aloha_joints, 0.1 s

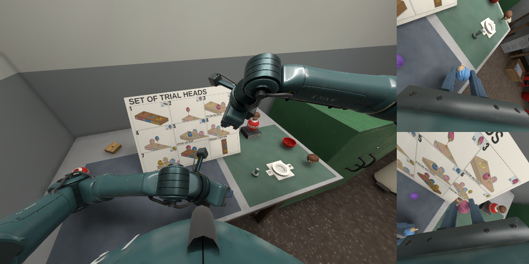R joints 99 37 -85 118 -109 84 12, 476 -83 213, 53 12 -84, 81 -38 45, 28. L joints 47 24 -75 133 -145 74 -114, 305 -73 62, 28 -61 -74, -56 -73 40, 31. Torso joints 317. Base. Camera 114 2 473, 75 2 -66, 2 -100 0
[0.815, 0.422, -1.310, 2.320, -2.529, 1.299, -1.992, 0.28, 1.724, 0.650, -1.480, 2.066, -1.907, 1.465, 0.216, 0.26, 0.317, 0.000, 0.000, 0.000]

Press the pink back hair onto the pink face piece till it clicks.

[0.815, 0.421, -1.310, 2.320, -2.529, 1.300, -1.991, 0.25, 1.723, 0.650, -1.480, 2.066, -1.907, 1.464, 0.216, 0.23, 0.317, 0.000, 0.003, -0.023]
